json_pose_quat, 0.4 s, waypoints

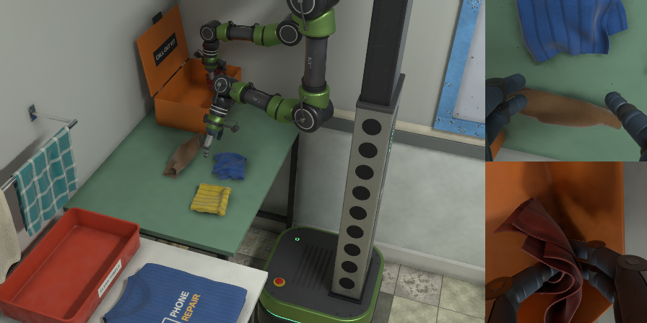R 588 -317 105, -7 -54 -84, -14 -83 54, 0, tips 0 -8 142, 12 9 145, -12 10 145. L 427 162 104, 21 -14 -97, -1 99 -14, 79, tips 0 49 145, 12 -48 146, -12 -47 147. Base. Camera -290 1824 1401, 27 -75 -60, -94 -34 1
{"right": {"position": [0.588, -0.317, 0.105], "rotation": [0.281, 0.957, -0.076, -0.012], "gripper": 0.000, "thumb": [0.000, -0.008, 0.142], "index": [0.012, 0.009, 0.145], "middle": [-0.012, 0.010, 0.145]}, "left": {"position": [0.427, 0.162, 0.104], "rotation": [0.104, -0.010, 0.992, -0.070], "gripper": 0.079, "thumb": [0.000, 0.049, 0.145], "index": [0.012, -0.048, 0.146], "middle": [-0.012, -0.047, 0.147]}, "base": [0.000, 0.000, 0.000]}

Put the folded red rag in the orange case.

{"right": {"position": [0.587, -0.279, 0.070], "rotation": [0.284, 0.958, -0.044, -0.015], "thumb": [0.000, 0.005, 0.135], "index": [0.012, -0.003, 0.139], "middle": [-0.012, -0.002, 0.140]}, "left": {"gripper": 0.080, "thumb": [0.000, 0.048, 0.145]}}
